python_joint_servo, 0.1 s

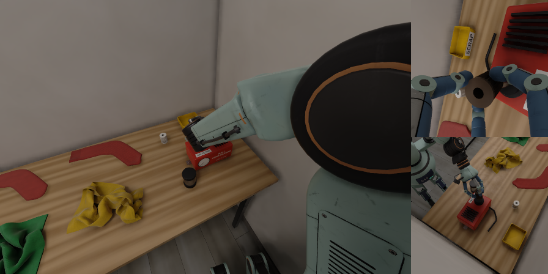R joints -20 10 120 -101 25 -61, 542 107 187, 74 -12 -66, -65 10 -75, 30, tips 0 -18 144, 22 10 145, -23 11 146. Torso joints 208. Camera 54 192 657, 68 -16 -72, -23 -97 0
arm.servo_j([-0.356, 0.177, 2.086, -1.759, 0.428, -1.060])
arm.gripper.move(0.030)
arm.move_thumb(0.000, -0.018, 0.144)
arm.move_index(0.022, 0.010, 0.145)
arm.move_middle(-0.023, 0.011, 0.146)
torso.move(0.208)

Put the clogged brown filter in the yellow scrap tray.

arm.servo_j([-0.342, 0.188, 2.013, -1.631, 0.409, -1.208])
arm.gripper.move(0.015)
arm.move_thumb(0.000, -0.013, 0.142)
arm.move_index(0.004, 0.005, 0.138)
arm.move_middle(-0.004, 0.004, 0.138)
